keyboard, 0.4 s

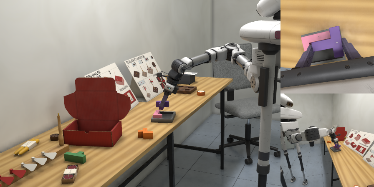R 99 555 1954, -41 91 8, 22 1 97, 70. Base. Camera 639, -1 25 97, 100 5 0

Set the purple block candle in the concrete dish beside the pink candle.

> f17 x6
